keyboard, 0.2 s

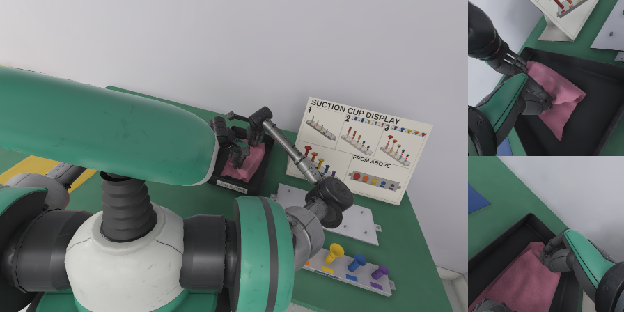R 135 591 752, 0 100 0, 14 0 99, 0, tips 15 44 123, 21 53 125, 4 49 125, -13 47 122, -28 49 109. L 81 596 617, -2 100 -1, -71 -2 -70, 0, tips 14 -38 126, 21 -52 126, 3 -52 126, -13 -47 122, -28 -49 109. Base. Camera 619, 8 67 74, 99 -11 0

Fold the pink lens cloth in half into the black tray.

L> r5
